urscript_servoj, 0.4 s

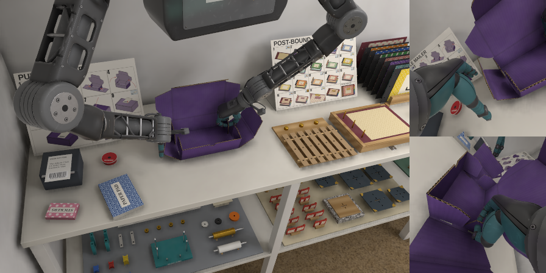R joints -19 49 -60 100 -36 -14 30, 135 -160 34, 21 -8 -98, 35 94 0, 0, tips 17 35 107, 20 49 107, 6 46 62, -10 44 55. L joints -44 39 -49 108 -80 -45 103, 99 143 102, 19 -4 -98, -97 14 -20, 96, tips 15 13 123, 21 -104 125, 4 -107 126, -13 -107 121. Torso joints 764. Base. Camera -752 426 908, 66 -36 -66, -46 -89 3
servoj([-0.3394, 0.8475, -1.0531, 1.7516, -0.6200, -0.2505, 0.5257]) # right
rq_move(255) # right
set_thumb([0.017, 0.035, 0.107]) # right
set_index([0.020, 0.049, 0.107]) # right
set_middle([0.006, 0.046, 0.062]) # right
set_ring([-0.010, 0.044, 0.055]) # right
servoj([-0.7729, 0.6763, -0.8467, 1.8912, -1.3943, -0.7878, 1.7999]) # left
rq_move(0) # left
set_thumb([0.015, 0.013, 0.123]) # left
set_index([0.021, -0.104, 0.125]) # left
set_middle([0.004, -0.107, 0.126]) # left
set_ring([-0.013, -0.107, 0.121]) # left
set_torso([0.764])
set_base([0.000, 0.000, 0.0000])

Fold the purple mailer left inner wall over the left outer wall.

servoj([-0.3414, 0.8327, -1.0449, 1.7270, -0.6267, -0.2319, 0.5297]) # right
set_thumb([0.018, 0.043, 0.103]) # right
set_index([0.021, 0.042, 0.102]) # right
set_middle([0.006, 0.045, 0.064]) # right
servoj([-0.7431, 0.4864, -0.9150, 1.7363, -1.5786, -0.9179, 1.9045]) # left
set_thumb([0.015, 0.012, 0.123]) # left
set_index([0.021, -0.105, 0.125]) # left
set_middle([0.004, -0.106, 0.126]) # left
set_ring([-0.013, -0.106, 0.122]) # left
set_base([0.000, 0.000, 0.0002])
